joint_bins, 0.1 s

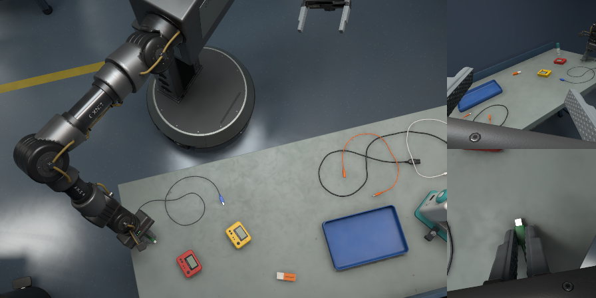R joints 37 106 -92 103 -10 -1 -84, 276 -691 19, 42 -6 -91, -14 -99 1, 11. L joints 45 52 -39 141 -31 -7 -122, 420 79 337, 29 -95 -7, -87 -24 -44, 110. Torso joints 744. Camera 495 -575 1436, -12 18 -98, 86 52 0

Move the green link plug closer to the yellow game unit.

135 130 134 138 114 119 134 0 128 128 128 128 128 128 128 255 128
